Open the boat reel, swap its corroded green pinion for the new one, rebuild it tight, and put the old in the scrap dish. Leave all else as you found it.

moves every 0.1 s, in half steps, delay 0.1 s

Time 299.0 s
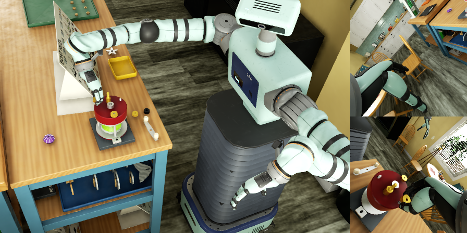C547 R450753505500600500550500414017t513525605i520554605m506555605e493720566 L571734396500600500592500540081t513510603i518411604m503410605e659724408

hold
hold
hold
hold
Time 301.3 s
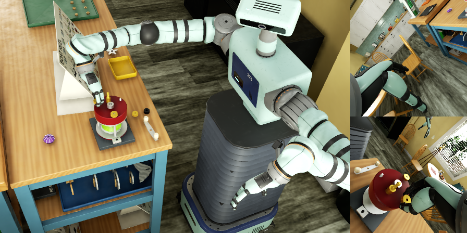C547 R450756505500600500550500413016t512525604i520553605m505554605e493722568 L572734396500600500592500540081t513510603i518411604m503410605e658724408

R498500501
R500500500
R504500500
R506496503t501513496i499496499m500492497
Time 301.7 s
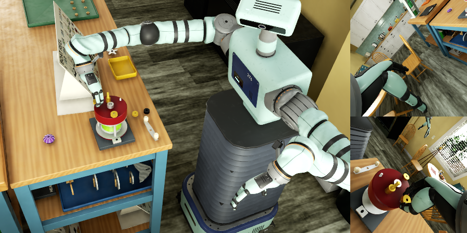C547 R450756505500600500550500413016t512525604i520553605m505554605e493722567 L571734396500600500592500540081t513510603i518411604m503410605e658724408

hold
R505496506
R504498507
R502496508t501514495
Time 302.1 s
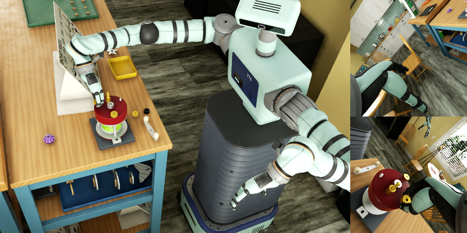C547 R451756505500600500550500413017t512525604i520553605m505555605e492722569 L571734396500600500592500540081t513510603i518411604m503410605e659724408

R499496507t501516495i499494498m500490497
Rt501517494i499493497m500489496
R498496505t502518494i499492497m500488495
R499498503t502517494
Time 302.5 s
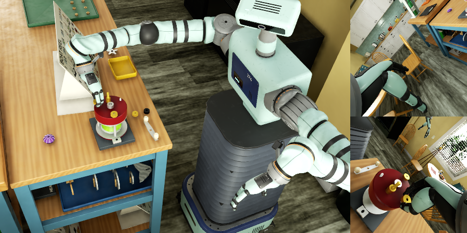C547 R450756505500600500550500413016t512526604i520554605m505556606e493722568 L572734395500600500592500540081t513510603i518411604m503410605e659724408

R501498502m500487495
R504498503
R506498503t501512497i499495499m500490497
hold
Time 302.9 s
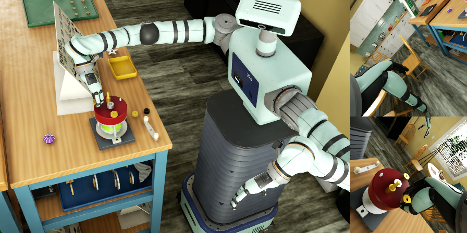C547 R450756505500600500550500413016t512526604i520553605m505555605e493722568 L571734396500600500592500540081t513510603i518411604m503410605e658724408

R504498507
R501498506t501515496m500490496
R498498505t501514496
R501500502t502515495i499494498m499489495
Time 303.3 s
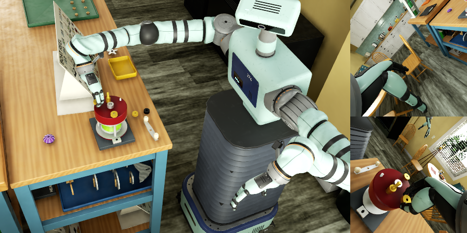C547 R450756505500600500550500413016t512525605i520553605m506555606e493722568 L571734395500600500592500540081t513510603i518411604m503410605e659724408

Rt502517494i499493498m499488495
Rt502515495i499494498m499489495
R503496505t501513496i499496499m500491497
hold
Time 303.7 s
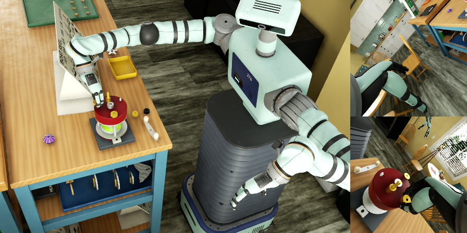C547 R450756505500600500550500413016t513525604i520553605m505555605e493722568 L571734396500600500592500540081t513510603i518411604m503410605e658724408

Ri499495499
hold
hold
R502500504t501518493i499492497m499488494
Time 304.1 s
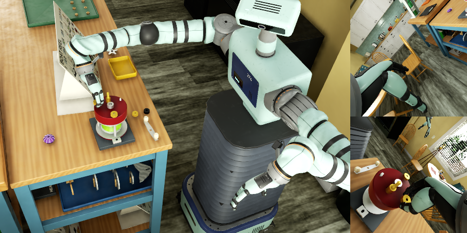C547 R450756505500600500550500413017t513525604i520554605m505555606e493722568 L571734396500600500592500540081t513510603i518411604m503410605e659724408

R502502504t502522492i498490497m499486494
R503502505t502519493i499491497m499487494
R503500505500506500500t501518494i499493498m500488495
R503498505500540500500t501519493i499492497
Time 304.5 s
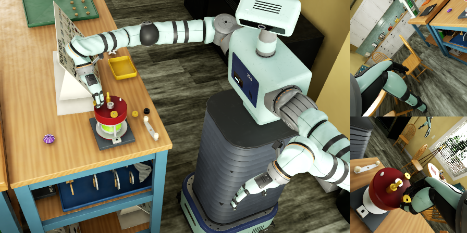C547 R450757505500600500550500413016t513526604i520553605m504555605e492723569 L571734395500600500592500540081t513510603i518411604m503410605e659724408

R503498505501576502500t502521492i498491497m500486494
R501498506501600502500t502523491i498490497m500485494
R501498506498612501500t503524490m500484493
R504500507498618501500i498489496
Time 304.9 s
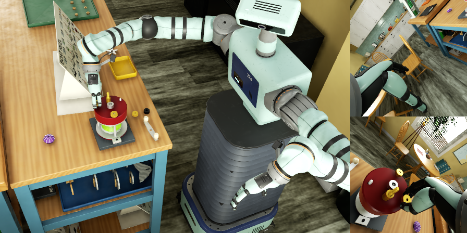C547 R450757505500600502491502400015t512527604i520553605m506556606e492723588 L572734396500600500592500540081t513510603i518411604m503410605e659724408

R504500507498618501500t503522491i498489496m498484493
R503498505497616499500t503521492m498485493
R503498505497616499500m498483493
R504500507500618500500
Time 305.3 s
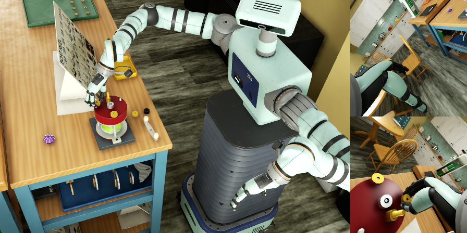C547 R451757505501600500417501444015t513527604i521554605m505556605e492713588 L571734395500600500592500540081t513510603i518411604m503410605e658724408

R504498507503618501500t502522491i497487496m499483493
R503498505503618501500
R504500507501616502500t499517494i498489497m500487495
R504498507501608502500t498506498i500496499m500496499
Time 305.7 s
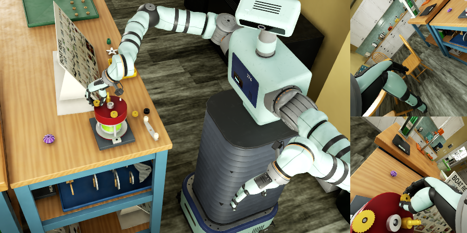C547 R450757504501600500402501520015t516527604i520555605m505555605e493707573 L571734395500600500592500540081t513510603i518411604m503410605e658724408

R504498507503586501500t498500500i501501500m500502500
R505498506503516501500t498500500i500502500m500503500
R505498506500442500500t498500500i500503500m500503500
R502498508499404498500t498499500i499502500m500503500
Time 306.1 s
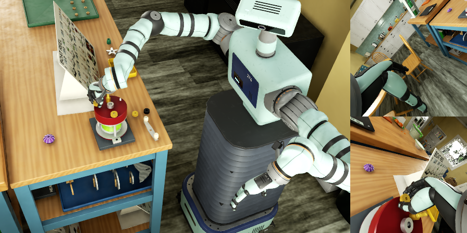C547 R451757504500600500424500565019t516525605i522556606m505556605e496704559 L571735395500600500592500540081t513510603i518411604m503410605e658724408

R501498506499388498500t499497499i500503499m500503500e482530600
R501498502498382501500m500502500
R503496501498382501500t500498500
R502496504500382500500
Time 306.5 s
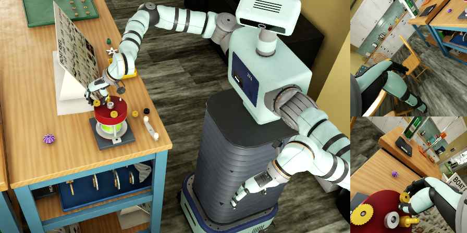C547 R451758505501600500402501480025t515522604i521560605m505560605e492712585 L571734396500600500592500540081t513510603i518411604m503410605e659724408

R502496504500382500500t500499500i499499500
R500496504497382499500i499499501
R498494505497382499500t499498500i500499501m500499500
R497494504497384499500
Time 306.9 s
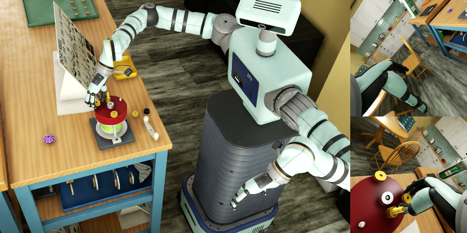C547 R451757506501600502455502411027t515521604i521561605m505561606e492721591 L571734396500600500592500540081t513510603i518411604m503410605e659724408

R500496500497384499500t498501501i499499500
R503498501497392499500t498503500
R504496500498416501500t499500500i499498499
R503496501499486503500t500506499i499494499m500495499
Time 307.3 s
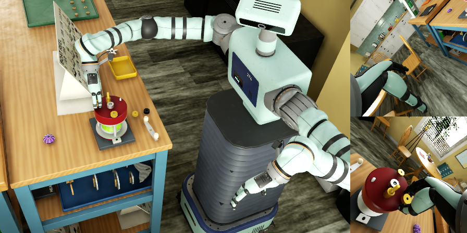C547 R450757505501600500535500406025t513522605i520560606m505560606e492724573 L571734396500600500592500540081t513510603i518411604m503410605e659724408

R502496504501558502500t501515496i499489498m500490497
R504496507500596500500t502525491i498486497m500487495
R504496507500612500500t503524490i498487496m500488495
R503496505500618500500t504523490i498486495m499486494
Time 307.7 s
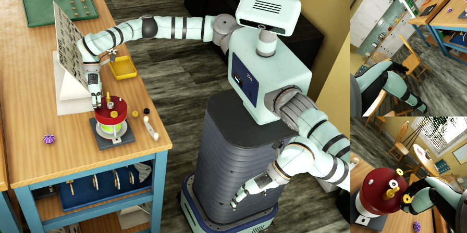C547 R450757505500600501491501400016t512527603i520555605m506557605e492723589 L571734396500600500592500540081t513510603i518411604m503410605e659724408

R504498503498618501500i498485495m499484494
R502498504498616501500t503520491
R502496504500616500500t503518493i498487496m499486495
R501498506501618502500t502515495i498489497m499489496e499452433
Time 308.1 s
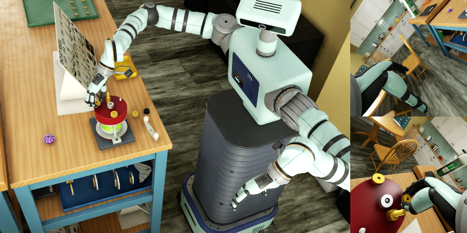C547 R451757505502600500417501444016t513528603i520555605m506557605e492713588 L571734395500600500592500540081t513510603i518411604m503410605e659724408

R501498506501618502500t501512496i498490497m500490497
R501496506501620502500t500510496i498491497m500492497
R501496506503618501500t500507498i499493498m500494498
R502496508504608503500t500503499i500498499m499498499
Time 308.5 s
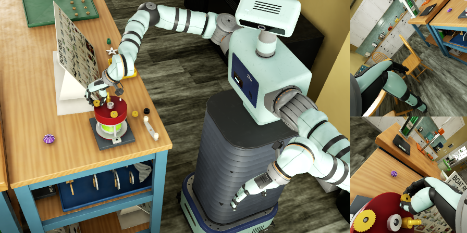C547 R451757504502600499405502530017t515527603i520556605m505556605e494704567 L571734395500600500592500540081t513510603i518411604m503410605e658724408

R504496507502584504500t500501500i500501500m499501500
R504496507501516502500t499500499i500502500m500502500
R502496508501444502500i499502500m500503500
R502498508500404500500t499499500i499502500m500503500
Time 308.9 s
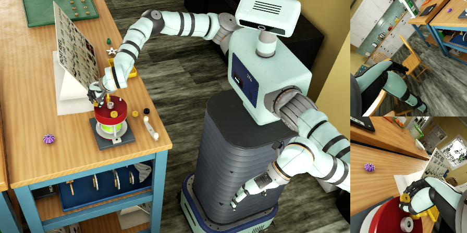C547 R451757504501600500420501560020t515525604i521558605m505558605e495703563 L571734395500600500592500540081t513510603i518411604m503410605e658724408

R501498506500388500500t499499500m500502500
R500496504498382501500i500501500m500499500
R501496502498382501500t500499500m500499500
R501496502498382501500e501538576
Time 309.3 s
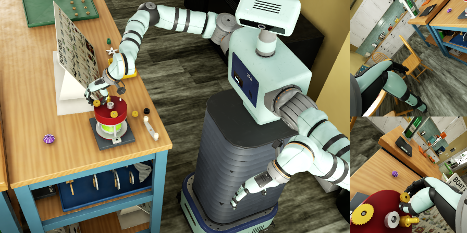C547 R451757505501600501402501480024t514524603i520561605m505559605e492711585 L571734396500600500592500540081t513510603i518411604m503410605e658724408

R500496504498382501500
R500496504497382499500i500499500
R500496504497384499500i500499500
R499496503498384501500m500498500
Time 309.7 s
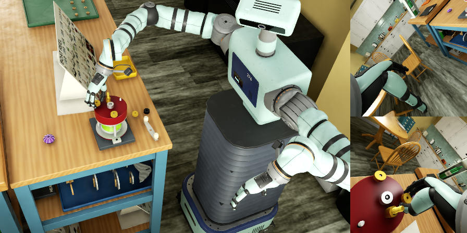C547 R451757506501600501455502411024t514524603i520561605m505560605e492720591 L571734396500600500592500540081t513510603i518411604m503410605e659724408

R500496500498384501500t498499501m501500500
R503496501498392501500i499498500m501499500
R503496501498408501500t500509498i499494499m501494498
R504496503500446500500t502520493i498489497m500489496
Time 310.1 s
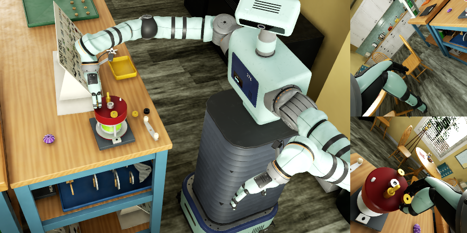C547 R450757505500600500536500407024t513523604i520559605m505560605e492723572 L571734396500600500592500540081t513510603i518411604m503410605e659724408

Rt503525490i498486496m499487495
R505496504501498502500i499489497
Rt502521492i499491497m500489496
Rt500515495i500494499m501492498
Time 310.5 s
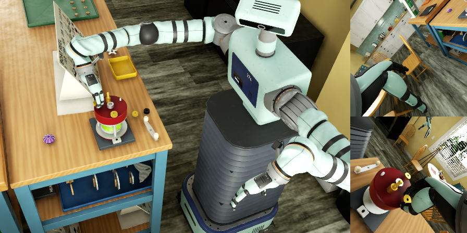C547 R450757505500600500550499414016t514527603i519554604m504557604e492723569 L571734396500600500592500540081t513510603i518411604m503410605e659724408

R501496502m501491497
hold
R501496502500522500500t499514495i499495498
R501496502500560500500t499512496i499496499m500492498
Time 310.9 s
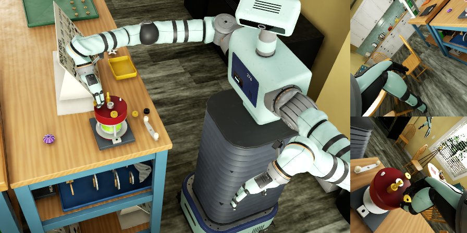C547 R450757505500600500548500412016t514527604i521554605m505557605e492723571 L572734396500600500592500540081t513510603i518411604m503410605e659724408

R502498504501590502500t499514495m500492497
R502498504500608500500t499515495i498495499m499491497
R502498504500614500500t500516494i498493498m499490496
R502498504498616501500t500516494m499489496
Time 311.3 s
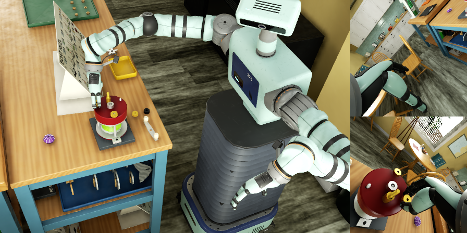C547 R451757505500600502480502402016t513528603i520555605m505558605e492721590 L572734396500600500592500540081t513510603i518411604m503410605e659724408

R499498503498618501500e505446509
R500498504498618501500
R499498507498618501500t501518493i498491497m500487495
R499498507501618502500
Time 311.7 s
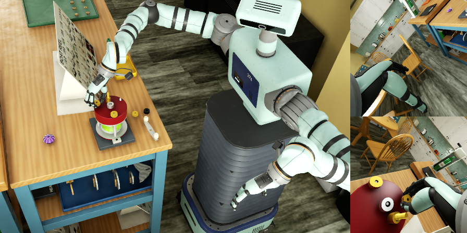C547 R451757504501600500411501454016t513528603i520555605m505558605e493710586 L572734395500600500592500540081t513510603i518411604m503410605e658724408

R499498507501618502500
R500498509501618502500
R501496511503614501500t499509497i499495499m500493498
R503496510503604501500t499500500i500499500m500501500
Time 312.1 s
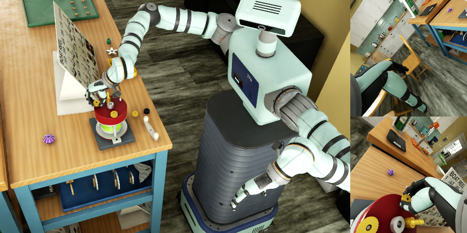C547 R450757504501600499408501540016t516528603i520555605m505557605e495703564 L571735395500600500592500540081t513510603i518411604m503410605e658724408

R505496509501554502500t498500500i500501500m500502500
R505496509501476502500t498500500i500501500m500503501
R503498510500420500500t498499499i499501499m500503500
R502498508500394500500t498500499m500502500e477524600
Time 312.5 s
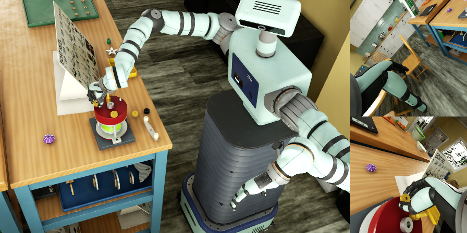C547 R451757504500600500415500553021t516525604i521558605m505559605e495703566 L571734396500600500592500540081t513510603i518411604m503410605e658724408

R500498504500384500500m500499500e484532603
R501498502499382498500i500499500
R501498502497382499500
R502496504498380501500i500498500
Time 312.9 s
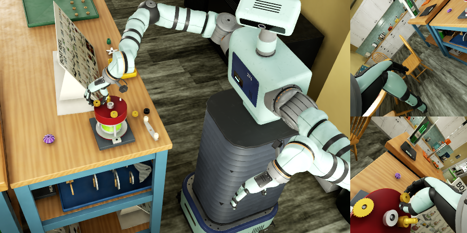C547 R451758505501600501405502469022t515525603i520560605m505559605e493711587 L571734396500600500592500540081t513510603i518411604m503410605e659724408

R500496504498380501500
R498496505497382499500
R500496504497384499500i500498500
R499496503498384501500m500499499
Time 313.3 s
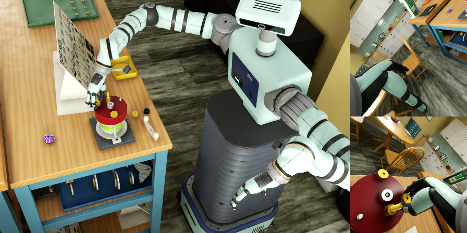C547 R450757505501600502465502406022t515525603i520559605m505559605e492721589 L571734396500600500592500540081t513510603i518411604m503410605e659724408

R501496502498388501500t498496501i499500500
R503496501497398499500t499503500i499497500m500496499
R503498501498448501500t500513497i499493498m500492498
R504498503501526502500t502523492i499488497m500488496
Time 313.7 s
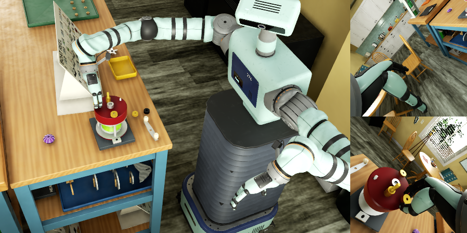C547 R450757505501600500537500407022t514524604i520558605m505558605e492723574 L571734396500600500592500540081t513510603i518411604m503410605e659724408

R503496505503582501500t502524490i499489496m500489495
R503496505500606500500t502525490i498489497m500488496e503480589
R502496504498616501500i498488496m499487495
R504498503498618501500t502522491m499486495
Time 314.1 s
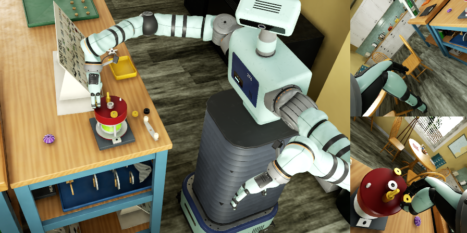C547 R451757505500600501480501402016t513528603i520555605m505557605e492719590 L572734396500600500592500540081t513510603i518411604m503410605e659724408

R502498504498616501500
R500498504500616500500t502519492i498489497m500486495
R500498504500618500500t502518493i498490497m500487495
R500498504501620502500t502517493
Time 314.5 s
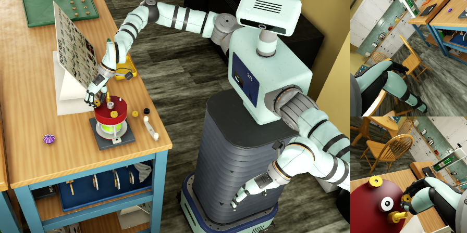C547 R451757504501600501417501444016t513528603i520555605m505557605e493711589 L572734395500600500592500540081t513510603i518411604m503410605e659724408

R501498506501618502500t501516494i499490497m500488496
R501498506501618502500
R501498506503614501500t500508498i499495499m500494499
R502496508504602503500t499500500i499500500m499500500
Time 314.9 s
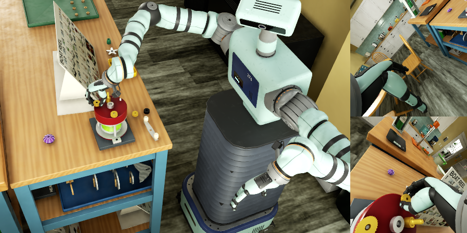C547 R451757504501600499409502540016t515527604i521556605m505556605e496702564 L571734395500600500592500540081t513510603i518411604m503410605e659724408

R504496507502552504500t499500500i499501500m500501500
R504496507501476502500t499500500i499502500m500503500
R502498508500420500500t499499500i500502500m500503500
R500498509500396500500i500501500e477522600
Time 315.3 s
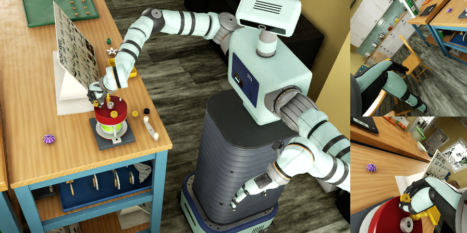C547 R451757504501600500415501553021t515525604i520559605m505558605e495702566 L571734395500600500592500540081t513510603i518411604m503410605e659724408

R501496506498386501500m500500499e483526601
R501496502498382501500
R501496502500382500500m500498500
R500496504500382500500i499499499
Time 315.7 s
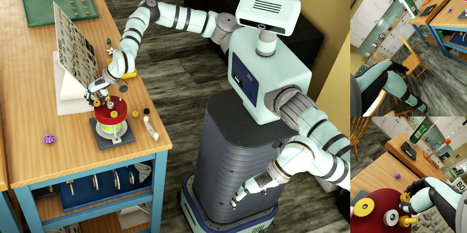C547 R451758505501600500402501480022t515525604i520560605m505559604e493707582 L571734396500600500592500540081t513510603i518411604m503410605e658724408

R500496504498382501500
R500496504497382499500i499498499
R499496503497382499500
R501496502498384501500i500498500
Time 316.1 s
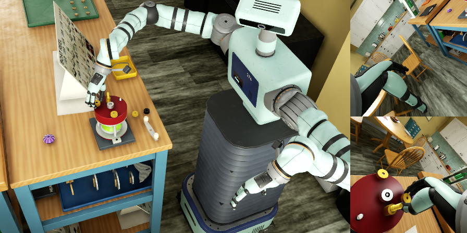C547 R451757505501600501455502411023t514525604i519560605m505559605e493717591 L571734396500600500592500540081t513510603i518411604m503410605e659724408

R501496502498388501500t498500500i501501501
R501498502498398501500t499509498i500497500m500495499
R503498501498426501500t501519493i499492498m500490496
R505498502501466502500t502525490i499488497m500487495
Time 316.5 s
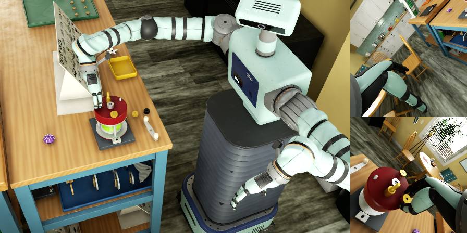C547 R450757505500600499543499409019t513526604i520558605m505557605e492722570 L571734396500600500592500540081t513510603i518411604m503410605e658724408

hold
Rt502524490m500488496
hold
R505496502502522499500t503524489
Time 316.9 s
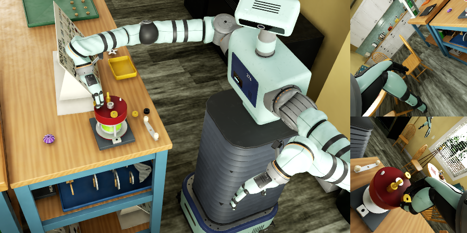C547 R450757505500600500550500414016t513527604i520556604m504556605e492722569 L571734396500600500592500540081t513510603i518411604m503410605e659724408

R505496502502560499500
R505496502501590502500t503522491i499493498m501489496
R505496502501608502500t502520492m501490496
R505496502500616500500t502519492i498494498m500491496
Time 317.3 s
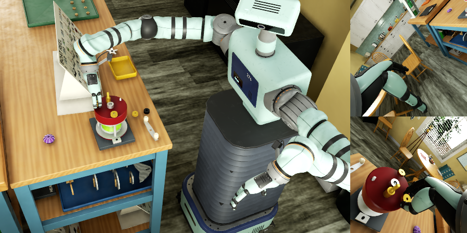C547 R450757505500600501502501400016t513528604i520556605m505556605e492722587 L571734396500600500592500540081t513510603i518411604m503410605e659724408

R507498501498616501500t502517494i498495499m500491497
R506498499498618501500t501516495m500491497
R504498500498618501500t502518493i499493498m500490496
R504498500499618503500i499492498m500489496
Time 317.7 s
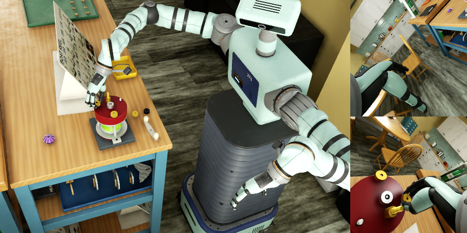C547 R451757505502600501423502436017t513528604i520557605m505557605e493711589 L572734396500600500592500540081t513510603i518411604m503410605e659724408

R503498501499618503500t502517493
R501498502499618503500t501517493
R501496502501618502500t501519493i498491498
R500496504501612502500t500510497i499495499m500494498
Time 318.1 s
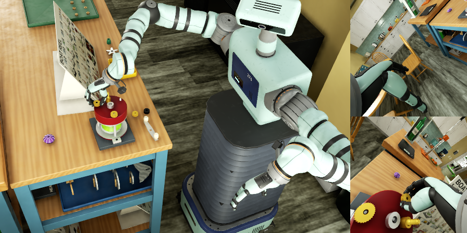C547 R451758504502600500402502519016t514529604i520557605m504557605e494703569 L571734395500600500592500540081t513510603i518411604m503410605e658724408

R500498504502602504500t499500500i500499500m500501500
R501496506t499499500i500501500
R504496507501476502500t499499500i500502500m500502500
R502498508500418500500t500499500i500502500m500502500
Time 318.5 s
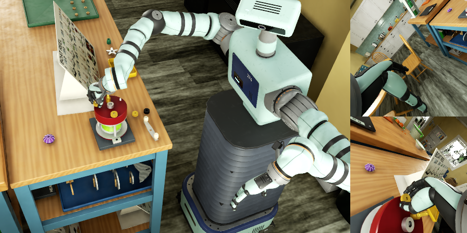C547 R451757504500600500425500566020t514526604i521559605m504558605e497701560 L571735395500600501592500540081t513510603i518411604m503410605e658724408

R502498508497392499500
R501496506497384499500
R502496504498382501500t499500499i500499500m500499500
R501496502498380501500
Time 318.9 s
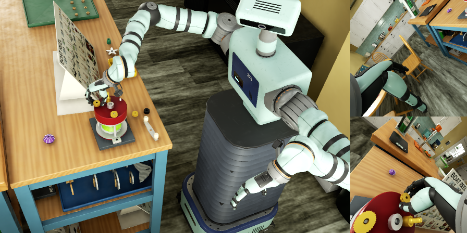C547 R451758505501600500400501491022t515525604i521561605m504560605e493709582 L571734396500600500592500540081t513510603i518411604m503410605e658724408

R501496502498380501500
R500496504498382501500
R498496505498382501500m500498500
R499494503497384499500i500499500
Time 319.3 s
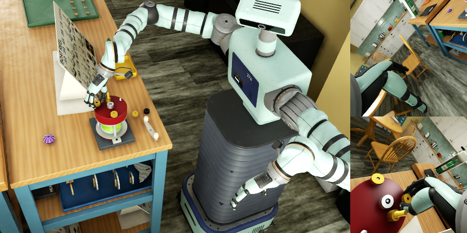C547 R451758505501600502445502416022t514525603i521559605m504560605e492718591 L571734396500600500592500540081t513510603i518411604m503410605e659724408

R499496503497384499500i500498500
R501498502497388499500t499496501i499496500m501500500
R502496499498398501500t499502500i499498500m501497499
R503496501498448501500t500513496i499493498m501492497
